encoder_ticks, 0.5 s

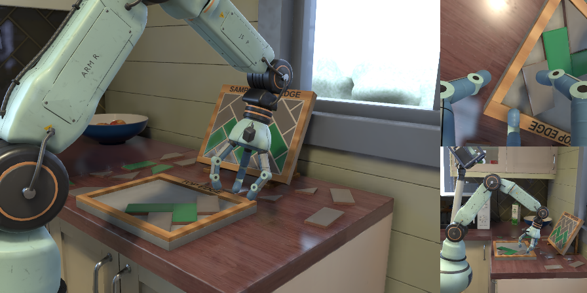R joints 7 20 96 2 75 -102, 397 -42 74, -34 6 -94, -6 99 9, 66, tips 0 -41 146, 35 20 147, -35 20 146. Torso joints 232. Base. Camera -251 -601 359, 71 67 -22, 68 -73 1
2124,2278,3142,2074,2896,886,66,0,-41,146,35,20,147,-35,20,146,232,0,0,2048

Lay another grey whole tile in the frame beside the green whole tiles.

2206,2479,2788,2003,3037,584,66,0,-41,146,35,21,147,-36,21,147,232,0,0,2048
